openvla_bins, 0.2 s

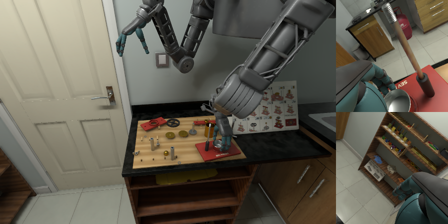R -150 -263 685, 2 86 52, -94 19 -28, 96, tips 15 -12 123, 21 106 124, 4 106 125, -13 107 122. L 261 160 795, -5 85 52, -28 -51 81, 64, tips 15 -7 124, 24 -86 126, 6 -86 125, -10 -40 66. Base. Camera 1465, -2 -86 -51

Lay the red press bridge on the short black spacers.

128 128 128 128 128 128 255 128 128 128 128 128 128 128 128 128 128 128 128 128 118 122 128 128 128 169 128 128 128 128 128 128 128 128 128 128 128 128 128 128 128
